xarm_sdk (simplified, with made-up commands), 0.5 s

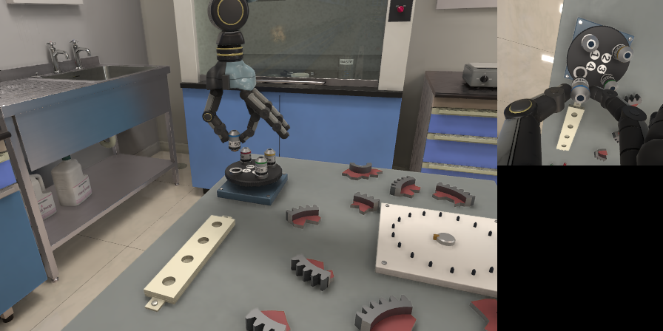R 696 -242 162, 0 0 -100, -100 -9 0, 21, tips 0 -23 175, 30 124 158, 0 21 177, -30 124 157. Camera 463 552 428, 22 -89 -39, -97 -23 -3
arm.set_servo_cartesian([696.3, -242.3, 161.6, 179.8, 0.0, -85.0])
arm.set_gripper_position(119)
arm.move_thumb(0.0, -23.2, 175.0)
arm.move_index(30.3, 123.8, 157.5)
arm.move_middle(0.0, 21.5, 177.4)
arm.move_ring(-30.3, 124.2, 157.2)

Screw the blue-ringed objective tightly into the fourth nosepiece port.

arm.set_servo_cartesian([696.1, -242.0, 144.3, 179.8, 0.1, -84.5])
arm.set_gripper_position(36)
arm.move_thumb(0.0, 5.5, 162.0)
arm.move_index(30.3, 125.5, 156.1)
arm.move_middle(0.0, -21.6, 153.4)
arm.move_ring(-30.3, 125.8, 155.8)
